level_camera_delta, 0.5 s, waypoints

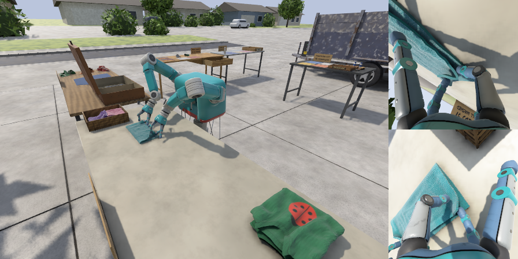R -397 612 1238, -51 79 -35, 65 62 45, 24, tips 0 -18 123, 95 0 110, 0 19 122, -96 0 109. L -272 615 1067, -50 79 -35, 65 61 45, 21, tips 0 17 123, 94 0 110, 0 -17 123, -91 0 113. Base. Camera 640, 0 49 87, 100 1 0

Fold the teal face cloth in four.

R528497519508500487499t500500500i502500499m500499500r499500499 L527496519509500488484t500494498i492500506m500509497r505500504 B500500500
